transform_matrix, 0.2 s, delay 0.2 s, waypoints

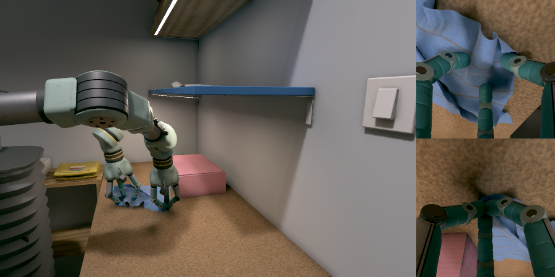R 577 -99 24, 12 23 -97, -68 72 8, 0, tips 0 -8 143, 7 3 143, -7 4 143. L 461 23 21, 19 12 -98, -82 -53 -22, 42, tips 0 28 146, 25 -14 147, -26 -15 147. Base. Camera 354 -887 385, 42 89 -17, 90 -43 1
right matrix: -0.719 -0.684 0.120 0.577 -0.651 0.724 0.227 -0.099 -0.242 0.085 -0.967 0.024; gripper: 0.000; thumb: 0.000 -0.008 0.143; index: 0.007 0.003 0.143; middle: -0.007 0.004 0.143
left matrix: 0.545 -0.817 0.187 0.461 -0.838 -0.532 0.118 0.023 0.003 -0.221 -0.975 0.021; gripper: 0.042; thumb: 0.000 0.028 0.146; index: 0.025 -0.014 0.147; middle: -0.026 -0.015 0.147
base: 0.000 0.000 0.000

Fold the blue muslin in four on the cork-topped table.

right matrix: -0.719 -0.684 0.119 0.577 -0.651 0.724 0.226 -0.099 -0.241 0.085 -0.967 0.024; gripper: 0.009; thumb: 0.000 0.006 0.134; index: -0.014 -0.008 0.127; middle: 0.014 -0.008 0.127
left matrix: 0.546 -0.816 0.189 0.455 -0.838 -0.532 0.120 0.016 0.002 -0.224 -0.975 0.018; gripper: 0.043; thumb: 0.000 0.030 0.147; index: 0.024 -0.015 0.147
base: 0.001 0.000 0.000
